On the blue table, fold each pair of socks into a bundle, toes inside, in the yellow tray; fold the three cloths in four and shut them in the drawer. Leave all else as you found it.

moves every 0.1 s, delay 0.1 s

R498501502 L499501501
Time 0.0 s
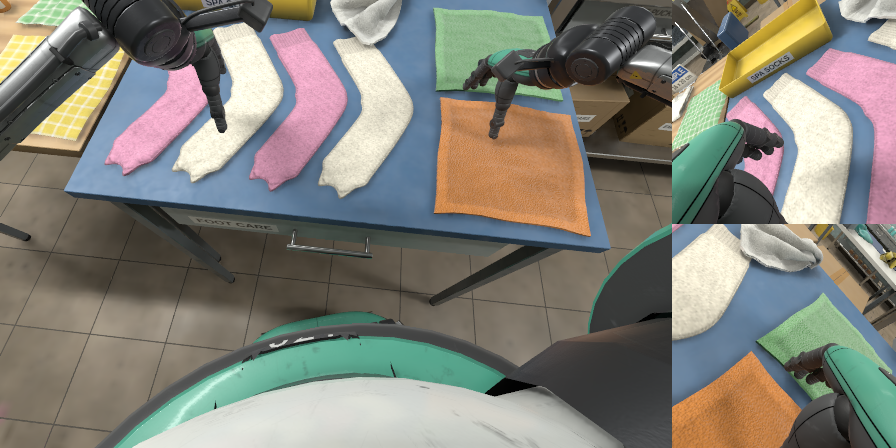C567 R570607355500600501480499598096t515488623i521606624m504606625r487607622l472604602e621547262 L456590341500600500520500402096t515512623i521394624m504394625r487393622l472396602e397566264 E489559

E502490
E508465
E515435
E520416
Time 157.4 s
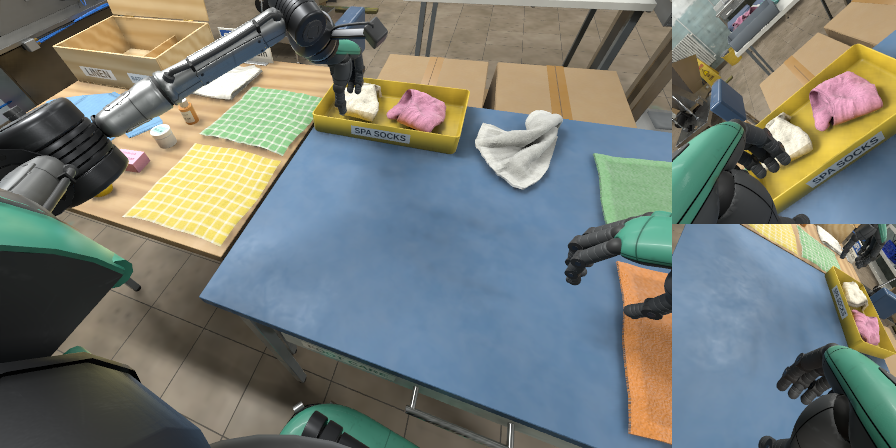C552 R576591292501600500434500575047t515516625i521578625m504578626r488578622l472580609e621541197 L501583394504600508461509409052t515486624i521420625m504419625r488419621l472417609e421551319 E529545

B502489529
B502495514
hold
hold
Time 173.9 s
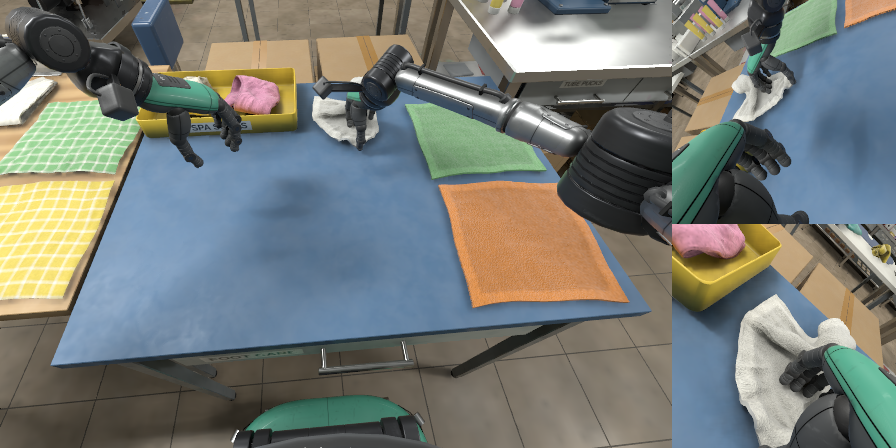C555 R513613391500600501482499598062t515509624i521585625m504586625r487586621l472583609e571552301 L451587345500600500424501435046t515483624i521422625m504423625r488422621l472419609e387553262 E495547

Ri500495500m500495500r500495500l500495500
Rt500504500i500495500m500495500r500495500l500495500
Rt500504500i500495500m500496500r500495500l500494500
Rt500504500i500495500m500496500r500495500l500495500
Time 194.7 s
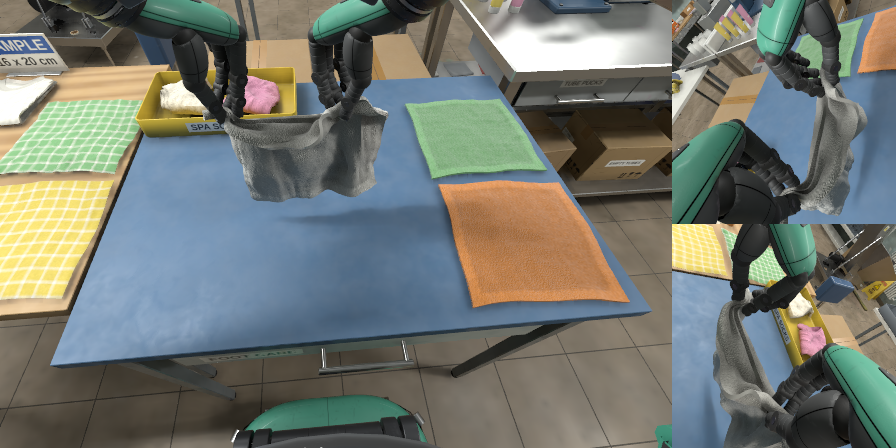C555 R503558335500600500423500564004t518538624i520559626m503554626r487548622l472550609e599530292 L468558332500600500436500423004t513467625i521449626m502448626r488452622l472415610e390545269 E495547

R500499501 L499499500
R498499504 L497498503
R494498507 L494498508
R490498512 L490498513
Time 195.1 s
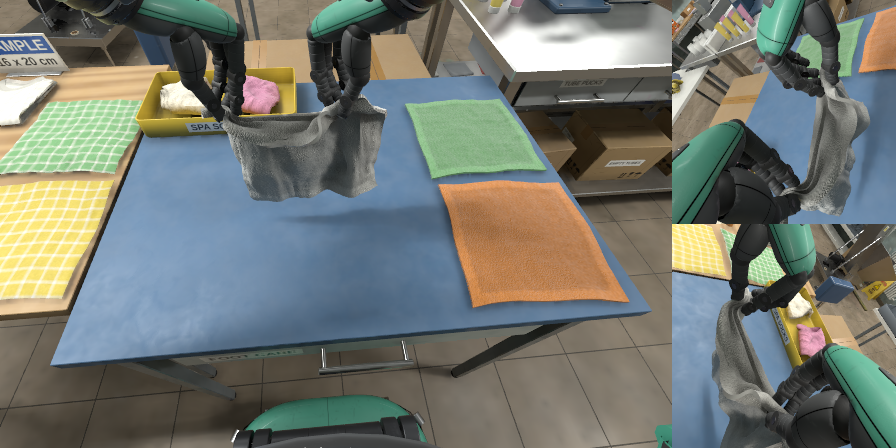C555 R501557337500600500423500564004t518538624i520559626m503554626r487548622l472550609e597530293 L467557334500600500436500423004t513467625i521449626m502448626r488452622l472415610e390545270 E495547

R487498517 L487498516
R486498521 L485498520
R485498522 L484498523
R485498523 L484498524
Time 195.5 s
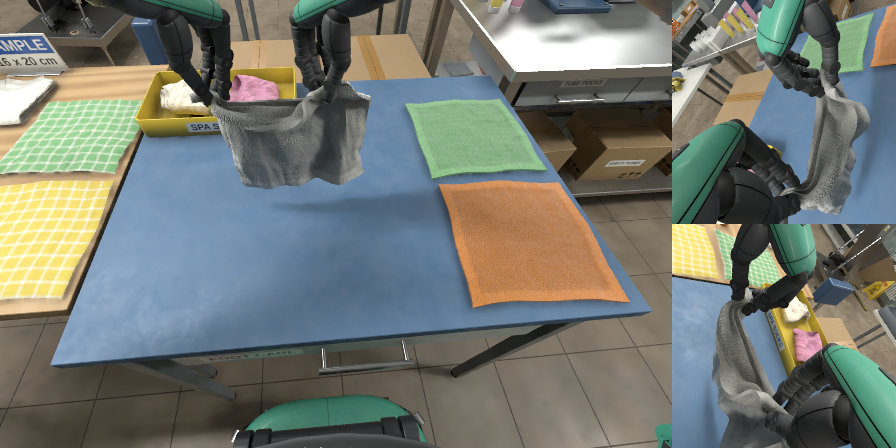C555 R495557346500600499423501564004t518538624i520559626m503554626r487548622l472550609e590530297 L460557343500600499436500423004t513467625i521449626m502448626r488452622l472415610e391545271 E495547

R486499524 L485498524
R487499525 L487499524
R487500526 L487501525
R488503526e481497506 L488503525
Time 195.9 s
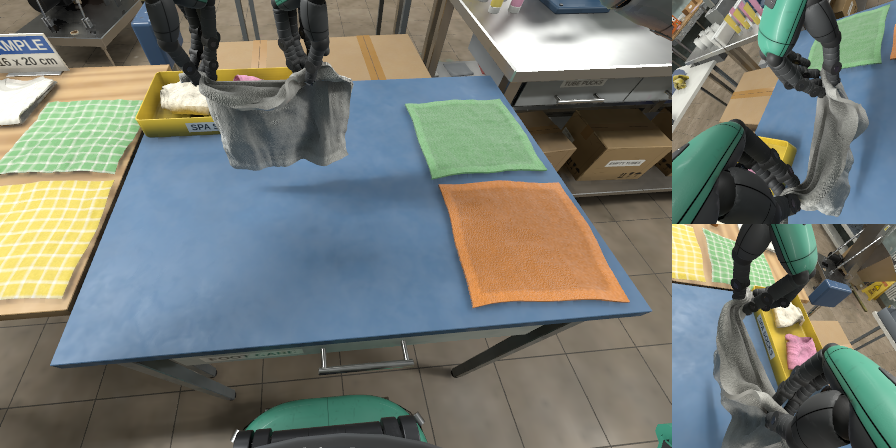C555 R489556356500600499423501564004t518538624i520559626m503554626r487548622l472550609e580529301 L455557353501600499436500423004t513467625i521449626m502448626r488452622l472415610e394544274 E495547

R490506525 L490506525
R492510522 L492511522
R494516517 L493516517
R497521505 L496520505
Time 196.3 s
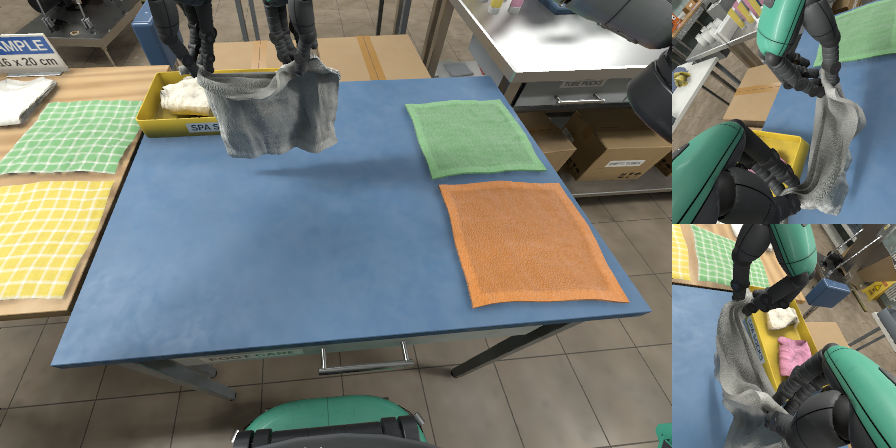C555 R486561365500600499423501564004t518538624i520559626m503554626r487548622l472550609e573530304 L451561362501600499436500424004t513467625i521449626m502448626r488452622l472415610e398545277 E495547

R500523493 L499523493
R502524485 L501523485
R502522483 L502522482
R502522482 L502522482
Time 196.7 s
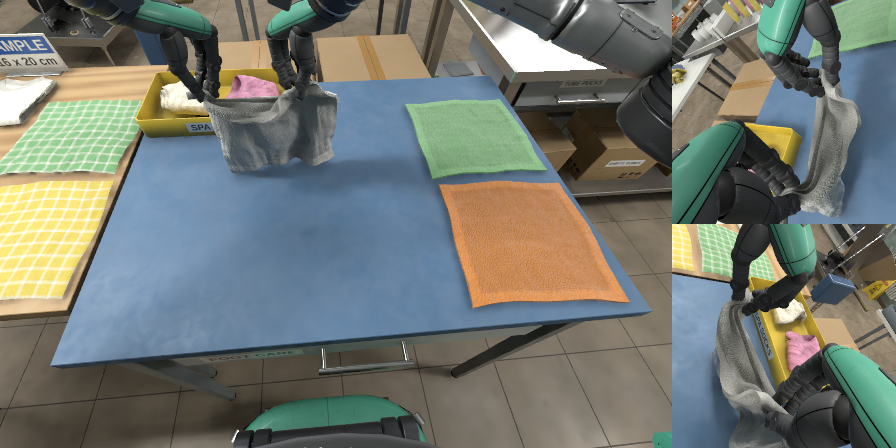C555 R486572360500600500423500564004t518538624i520559626m503554626r487548622l472550609e576535303 L451573357500600500436500423004t513467625i521449626m502448626r488452622l472415610e394550272 E495547

R502522482 L501522482
R502522481 L501521481e488505484
R502521480e511506495 L502520481500500500500e488503484
R502520480e511505495 L502520480
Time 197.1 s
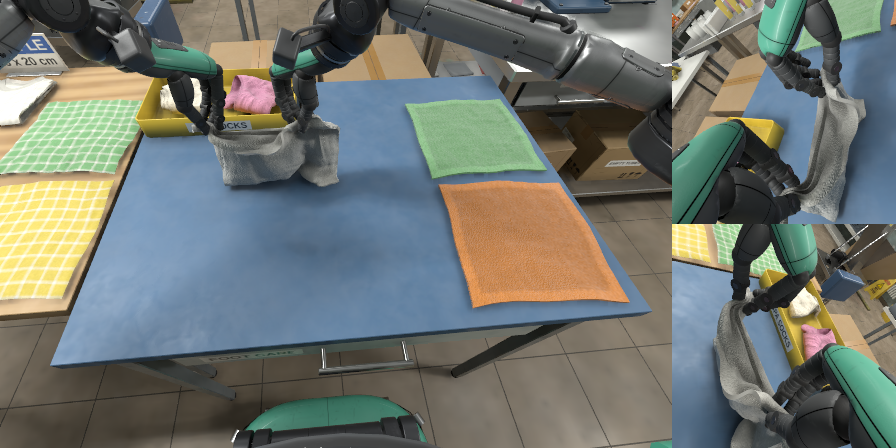C555 R486581353500600500423500564004t518538624i520559626m503554626r487548622l472550609e582539300 L452581350500600500436500423004t513467625i521449626m502448626r488452622l472415610e389553265 E495547

R502519480e510506495 L502520479
R502519479 L501519479
R502518478 L502518479
R503518478 L502518478
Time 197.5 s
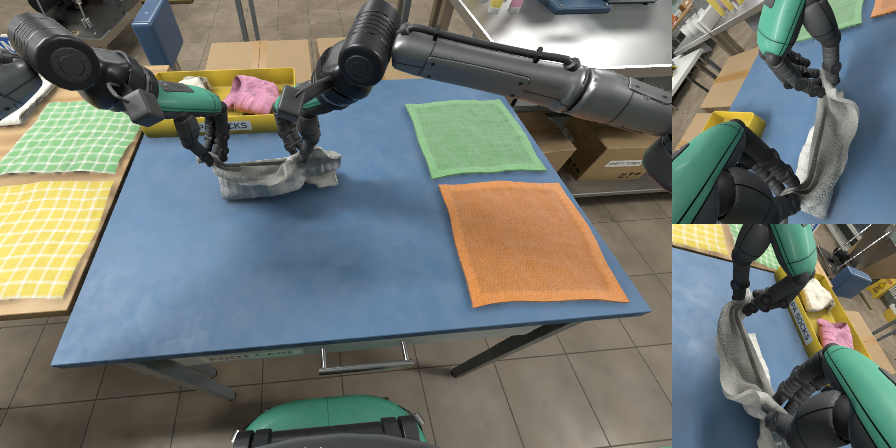C555 R487590343500600500423500564004t518538624i520559626m503554626r487548622l472550609e586542298 L453590340500600500436500423004t513467625i521449626m502448626r488452622l472415610e385554258 E495547

R502517477 L502518477
R502516477 L502516476
R502515477 L502515477
R502513479 L501513479
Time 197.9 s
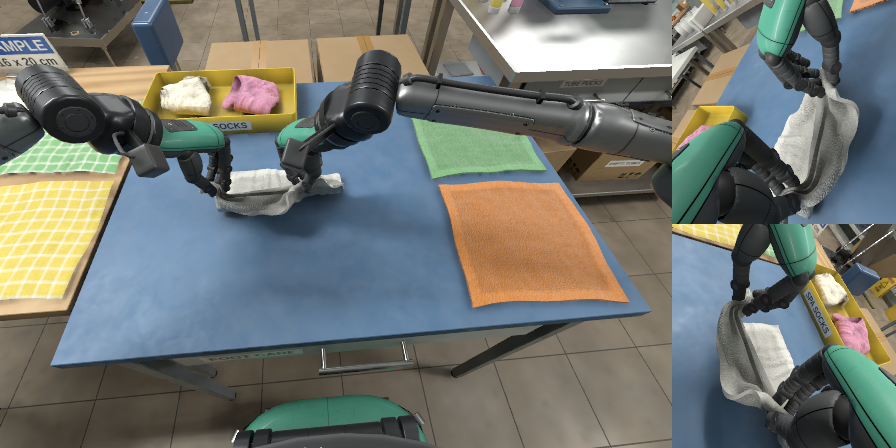C555 R488596334500600500423500564004t518538624i520559626m503554626r487548622l472550609e589546296 L454596331500600500436500423004t513467625i521449626m502448626r488452622l472415610e382555251 E495547

R502511481 L501510482
R502507486 L501507486
R501505491 L501505491
R501502496
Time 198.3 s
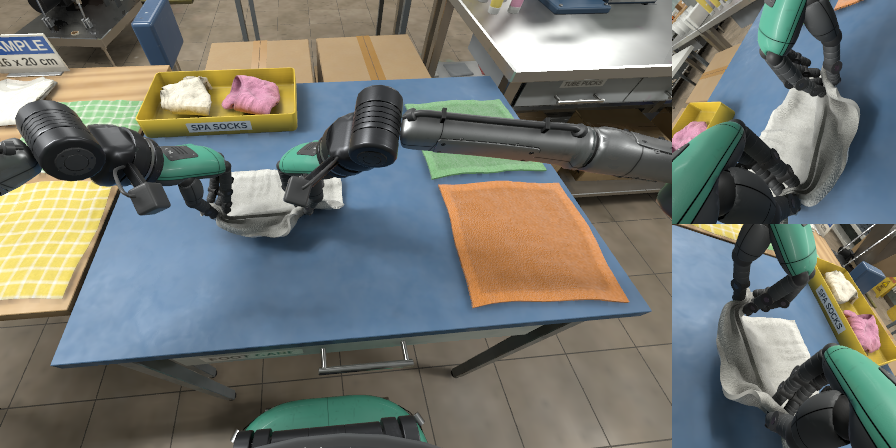C555 R489600328500600500423500564004t518538624i520559626m503554626r487548622l472550609e591548294 L454600325500600500436500423004t513467625i521449626m502448626r488452622l472415610e380554246 E495547

L500500499
hold
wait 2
B496500500
B484500500
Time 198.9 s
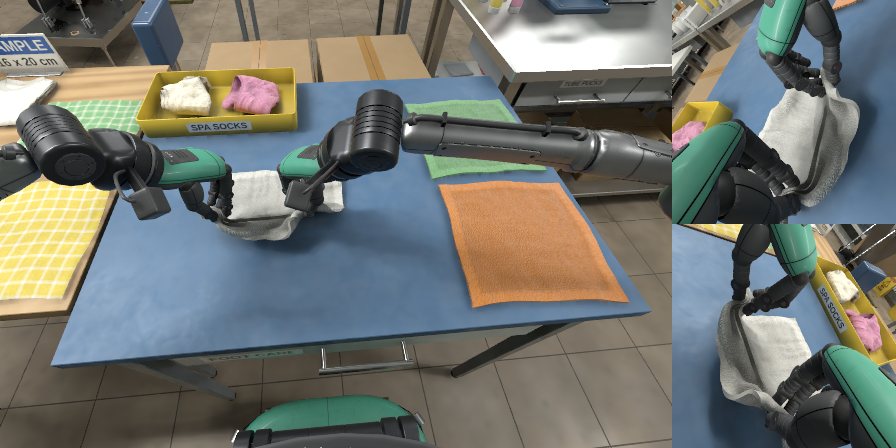C555 R489600328500600500423500564004t518538624i520559626m503554626r487548622l472550609e591548294 L454600325500600500436500423004t513467625i521449626m502448626r488452622l472415610e380554246 E495547

B468500500
B455500500
L500496493 B449500500
R500498496 B452500500
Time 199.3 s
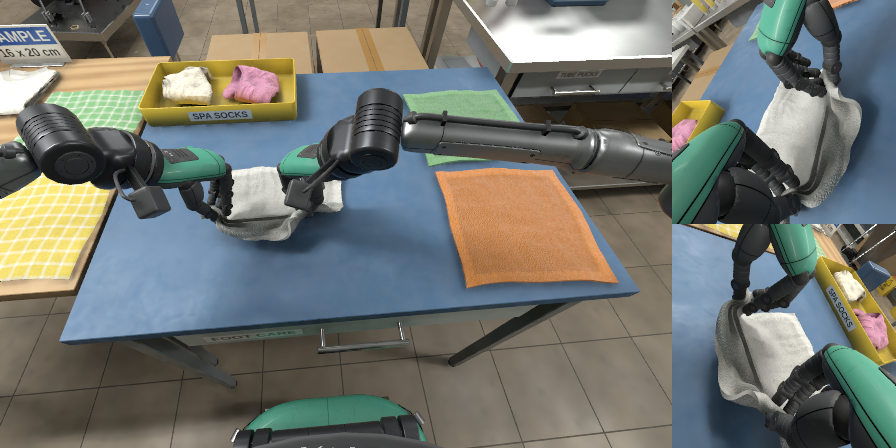C555 R489600328500600500423500564004t518538624i520559626m503554626r487548622l472550609e591548295 L454600325500600500436500423004t513467625i521449626m502448626r488452622l472415610e380554247 E495547

B464500500
B481500500
hold
hold
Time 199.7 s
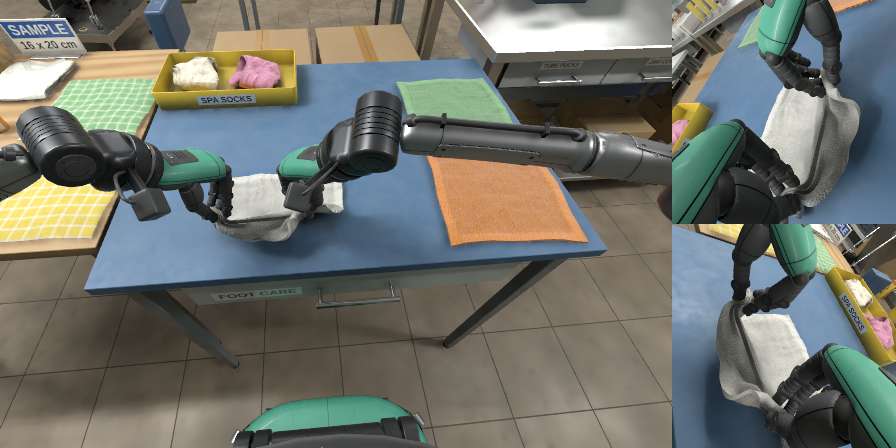C555 R489600328500600501423500564004t518538624i520559626m503554626r487548622l472550609e591549296 L454600325500600501436501423004t513467625i521449626m502448626r488452622l472415610e379554248 E495547

hold
hold
hold
hold
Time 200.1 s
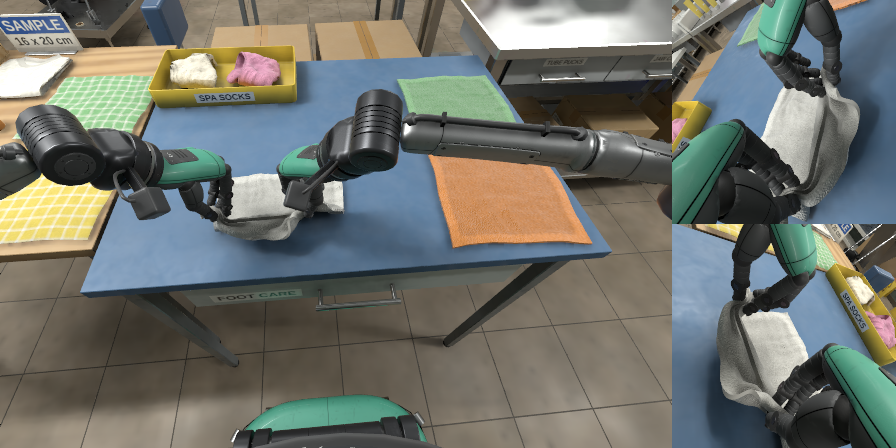C555 R489600328500600500423500564004t518538624i520559626m503554626r487548622l472550609e591548294 L454600325500600500436500423004t513467625i521449626m502448626r488452622l472415610e380554246 E495547

hold
hold
hold
hold
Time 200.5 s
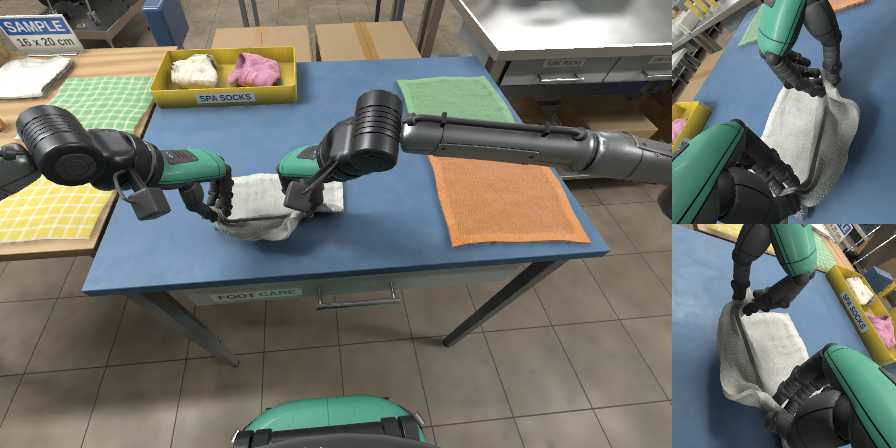C555 R489600328500600500423500564004t518538624i520559626m503554626r487548622l472550609e591548294 L454600325500600500436500423004t513467625i521449626m502448626r488452622l472415610e380554246 E495547

R501499500 L501499500
R502500502 L502500502 B498502500
R504500504 L503500504 B496504500
R505499505 L504499505 B495505500
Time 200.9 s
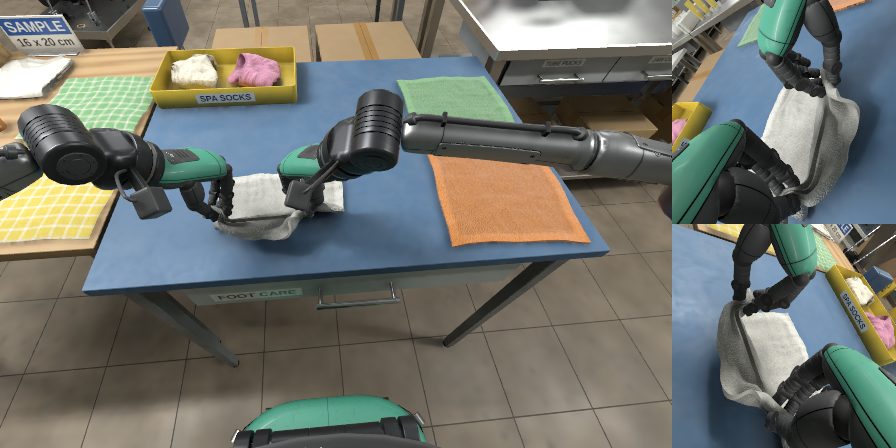C556 R489600328500600500423500564004t518538624i520559626m503554626r487548622l472550609e591548293 L455600325500600500436500423004t513467625i521449626m502448626r488452622l472415610e380554247 E495547

R505499506 L506499506 B494506501
R508500508 L508500508 B492508501
R509501510 L509500510 B489510503
R509500511 L508500510 B487510504
